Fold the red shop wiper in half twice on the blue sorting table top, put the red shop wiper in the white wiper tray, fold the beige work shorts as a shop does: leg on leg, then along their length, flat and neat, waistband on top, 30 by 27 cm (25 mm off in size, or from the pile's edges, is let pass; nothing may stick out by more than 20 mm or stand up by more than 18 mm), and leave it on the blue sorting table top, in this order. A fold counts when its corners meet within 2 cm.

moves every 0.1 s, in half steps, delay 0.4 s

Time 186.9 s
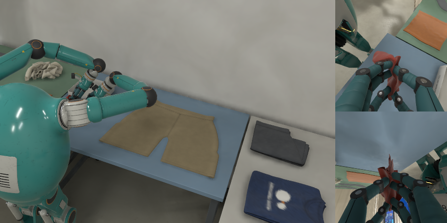C537 R415790634430570488517500401001t500488645i512509647m488502647e497733580 L401777633444582490483500599000t500512645i512495645m488496646e363709628

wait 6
R500498500t500511495i500492496m500490495
R502496500t500501498i500502498m500503498
R506492502t500487500i500515500m500520500
R512490501t500481501i500521501m500523500
R516492503t500481501i500520501m500525500
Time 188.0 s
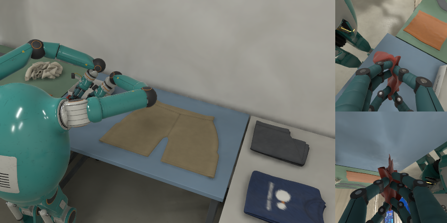C537 R415790634430570488517500401001t500488645i512509647m488502647e497733580 L401777633444582491483500599000t500512645i512495645m488496646e363709628

R518498503t500489501i500512500
R518500503t500496500m500508500
R518500503i500501500
R520500503
R520500505
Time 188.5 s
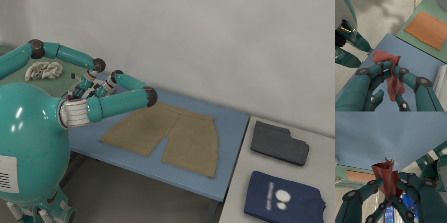C537 R418788634430570488517500401040t500470645i512528647m488525647e498732579 L401777633444582491483500599000t500512645i512495645m488496646e363709628

R522500504
R522500502
R522502502
R524502504
R524500504e502492496
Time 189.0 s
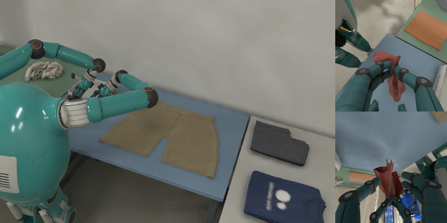C537 R424788635430570489517500401045t500468645i512531647m488531647e499732577 L401777633444582491483500599000t500512645i512495645m488496646e363709628

R524498504
R522500502
R518502503
R514500503
R510500501
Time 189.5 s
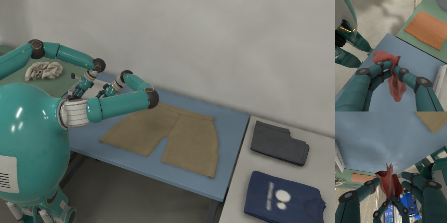C537 R431788636430570489517501401045t500468645i512530647m488531647e500731576 L401777633444582491483500599000t500512645i512495645m488496646e363709628

hold
hold
hold
hold
hold
